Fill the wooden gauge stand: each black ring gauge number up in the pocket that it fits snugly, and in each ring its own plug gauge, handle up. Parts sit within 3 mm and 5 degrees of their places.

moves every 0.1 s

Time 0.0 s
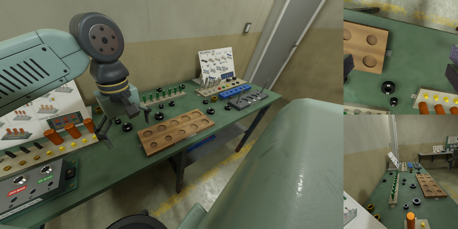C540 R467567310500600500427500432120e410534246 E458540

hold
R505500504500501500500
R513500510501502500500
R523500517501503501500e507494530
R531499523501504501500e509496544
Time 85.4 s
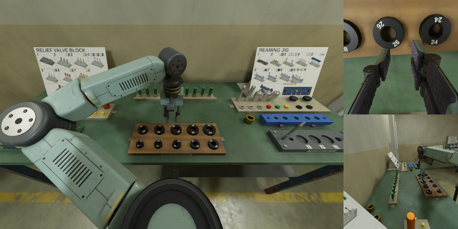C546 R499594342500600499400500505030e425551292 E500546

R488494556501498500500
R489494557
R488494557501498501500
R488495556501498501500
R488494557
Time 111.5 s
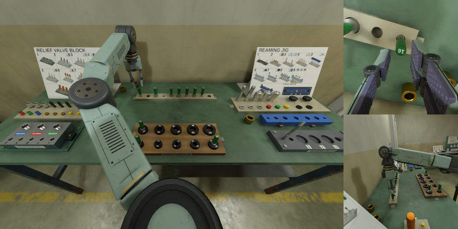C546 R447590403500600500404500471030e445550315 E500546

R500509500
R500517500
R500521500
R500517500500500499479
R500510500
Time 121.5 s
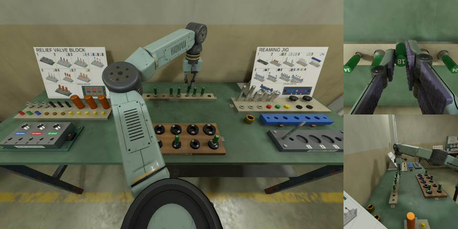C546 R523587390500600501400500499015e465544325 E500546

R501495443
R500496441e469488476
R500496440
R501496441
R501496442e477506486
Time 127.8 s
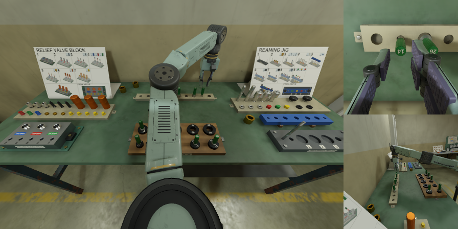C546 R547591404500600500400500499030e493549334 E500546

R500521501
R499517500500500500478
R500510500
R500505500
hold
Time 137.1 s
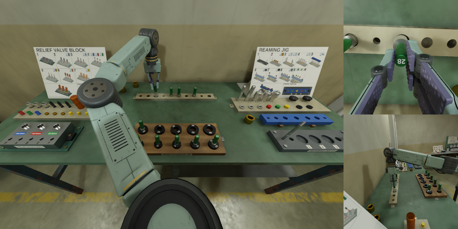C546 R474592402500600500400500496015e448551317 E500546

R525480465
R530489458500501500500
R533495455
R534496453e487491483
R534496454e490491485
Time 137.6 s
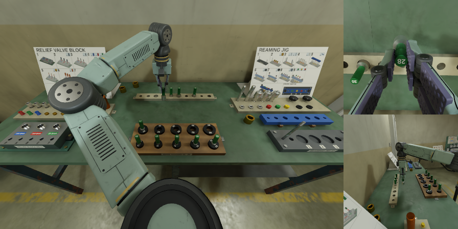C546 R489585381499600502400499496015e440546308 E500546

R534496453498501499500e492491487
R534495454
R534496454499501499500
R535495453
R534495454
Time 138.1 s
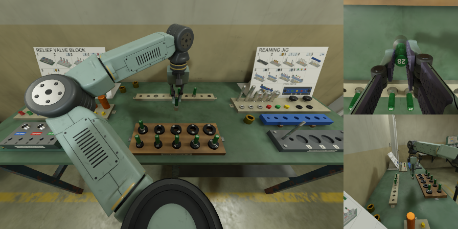C546 R506583358500600501400500498015e437541303 E500546

R534495455499501500500
R534496455
R530500459
R526504465e505507511
R516511478e503515513
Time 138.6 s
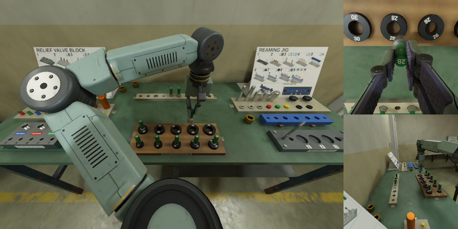C546 R522583337499600501400499499015e440538304 E500546

R509515489e500514509
R503511497e499506503
Re499502501
R500500500
R500500500
R500500500
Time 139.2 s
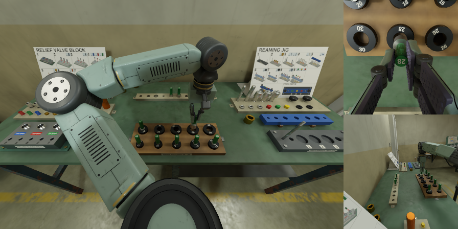C546 R524587334500600500400500499015e440542306 E500546

R501503500
R500508499
R500510499
R500509500
R500510500
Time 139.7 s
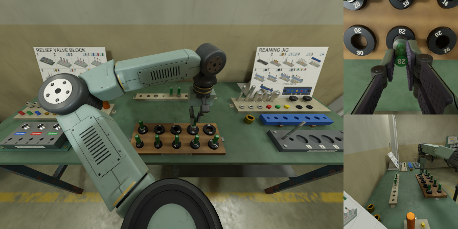C546 R525591334500600500400500499015e440543306 E500546

R500511500
R500512500
R500510500
R500506500
hold
hold
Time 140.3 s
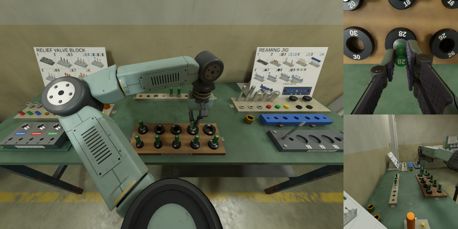C546 R525596334500600501400500499015e439545307 E500546

R500502500500500500514
hold
hold
hold
hold
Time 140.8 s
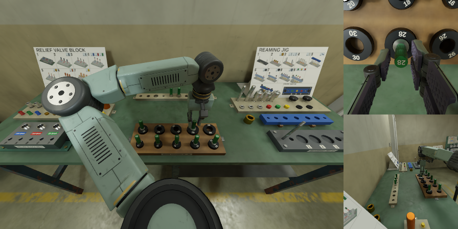C546 R525596334500600501400500499030e439546307 E500546

hold
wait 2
R500490500
R500479501
R501471508
R503472518
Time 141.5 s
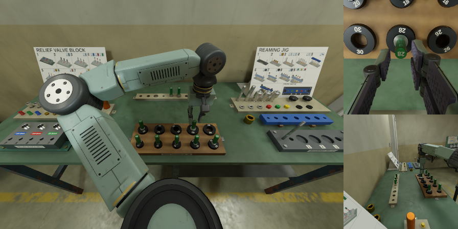C546 R525589335500600501400500499030e440543307 E500546

R506483534e516493511
R508497546e519499517
R508505552500500500500e521504520
R508506553e523506521
R508505554e525506521
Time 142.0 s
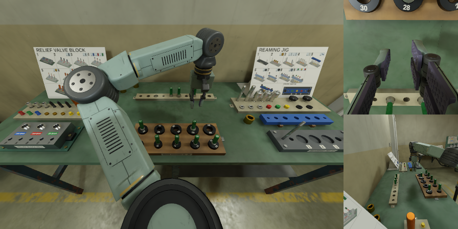C546 R528586357500600499400500499030e450543315 E500546

R509505554
R509506554
R509506554
R508506553
R508505552
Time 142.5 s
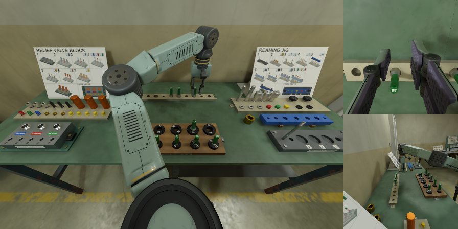C546 R532588384500600499400500499030e466546326 E500546

R507505547
R507505539
R505504531
R504503522
R501502513
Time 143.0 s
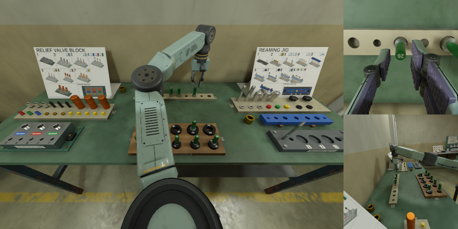C546 R535590402500600499400500499030e482549332 E500546

hold
hold
hold
R500508500
R500517500
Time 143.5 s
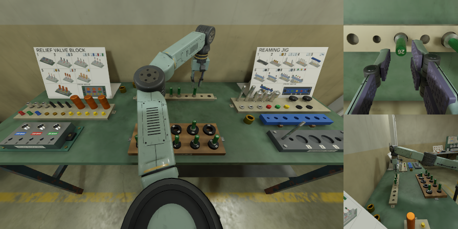C546 R535591404500600500400500499030e482550333 E500546

R500521501
R500517501500500500479
R500510500
R500504500
R500501500
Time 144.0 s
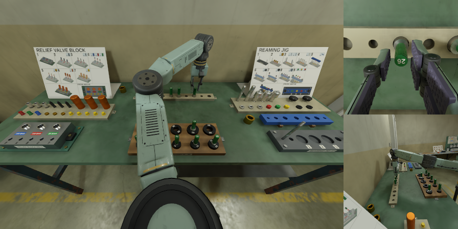C546 R535598404500600501400500499030e480553333 E500546

hold
hold
hold
hold
hold
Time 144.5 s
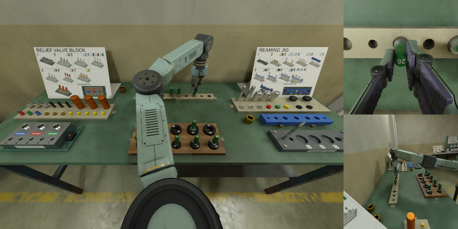C546 R535598404500600501400500499016e480553333 E500546

R500489499500500500492
R499478497
R494471487
R488474474
R481481461
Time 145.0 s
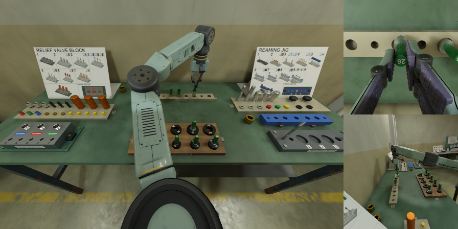C546 R533589399500600501400500499016e476548331 E500546

R478489452
R476494447
R476495447
R476495447
R476495447
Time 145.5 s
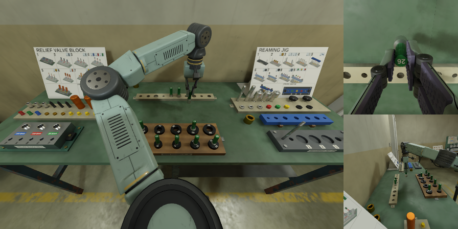C546 R521585373500600502400500499016e452544318 E500546

R475495446e463495468
R475495445e464495465
R475495446e466497464
R477496449e470500466
R478499452e473504468
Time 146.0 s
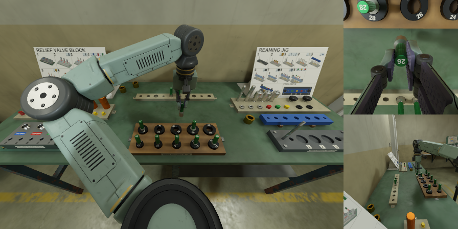C546 R510583346500600502400500499016e434543300 E500546

R482504460e477506472
R488511474
R494515487
R498511495
R500504499
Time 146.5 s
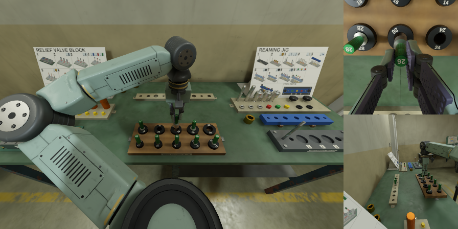C546 R504587334500600501400500499016e427546291 E500546

hold
hold
R500504500
R500508499
R500509499
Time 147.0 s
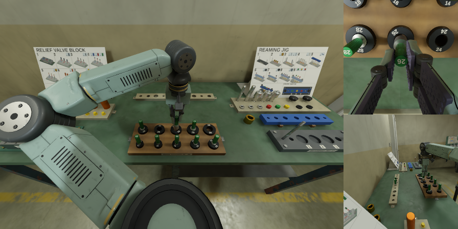C546 R504589334500600500400500499016e427547292 E500546

R500509500
R500510500
R500512500
R500512500
R500510500
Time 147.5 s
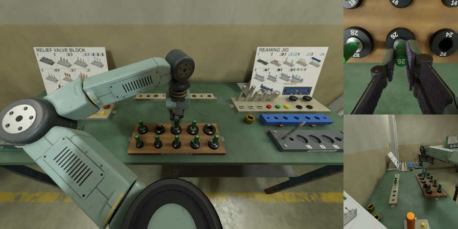C546 R504595334500600501400500499016e426550292 E500546

R500506500
hold
hold
R500502500500500500514
hold
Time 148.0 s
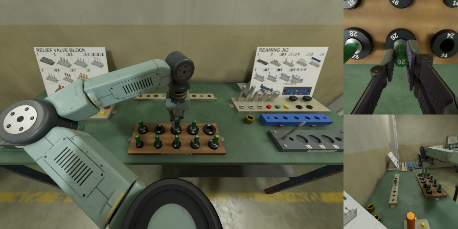C546 R504596334500600501400500499018e426550292 E500546

R500501500
hold
hold
hold
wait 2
R500488500
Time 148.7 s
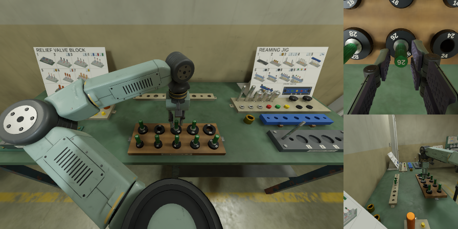C546 R504596334500600501400500499030e426550292 E500546

R500477502
R501471514
R502475528
R505486543e519491522
R505498553e522496527
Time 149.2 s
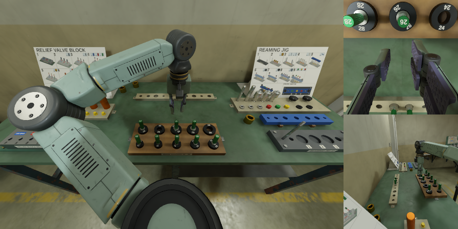C546 R505585347500600500400500499030e431545297 E500546

R506505559e524501530
R506506561
R506506560
R505506559501500500500
R505507560
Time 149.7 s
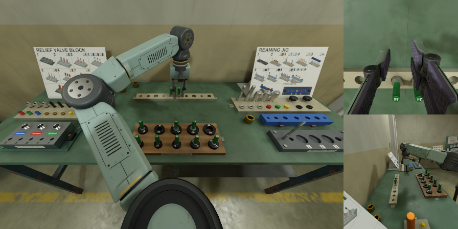C546 R508587377500600499400500499030e445547313 E500546

R505507559
R505506554
R505505549
R504504537
R503503527
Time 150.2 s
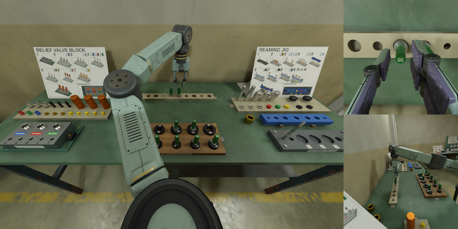C546 R510590401500600499400500499030e463550326 E500546

R501501514
R500501505
hold
hold
R500509501
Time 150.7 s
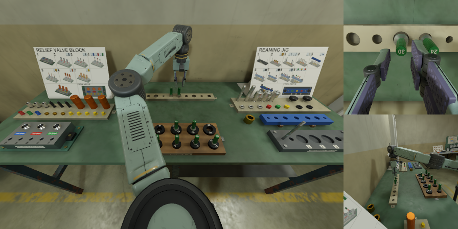C546 R510590403500600500400500499030e465550328 E500546

R500517501
R500521500
R500517500500500500479
R500510500
R500504500
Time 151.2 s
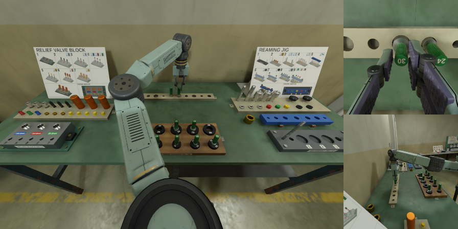C546 R510598404500600500400500499019e464554328 E500546

R500501500
hold
hold
R500489500500500500492
R501478498
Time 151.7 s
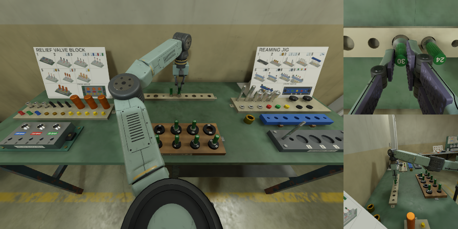C546 R510596403500600500400500499016e464554328 E500546

R507471486
R513473472
R519481459
R523489452
R525494447
